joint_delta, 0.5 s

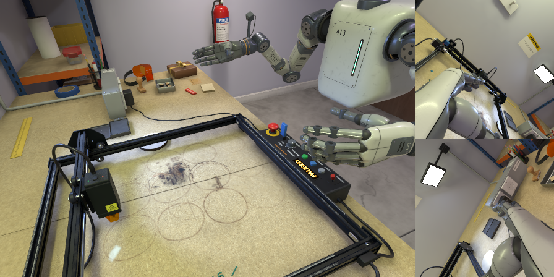R joints -14 32 25 144 25 -52 113, 443 -267 237, 82 57 -5, 56 -82 -15, 96, tips 15 -36 107, 21 130 107, 4 129 109, -13 127 108, -30 120 89. L joints -14 39 37 118 102 -48 41, 426 273 237, 40 -91 -5, -92 -40 -4, 96, tips 15 12 123, 21 -106 124, 4 -106 125, -13 -107 122, -28 -104 102. Torso joints 568. Camera 764 571 480, -27 -78 -56, -93 36 -5

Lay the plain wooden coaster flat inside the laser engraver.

R528526472479502494489500t500515511i500488509m500489509r500490508l502495506
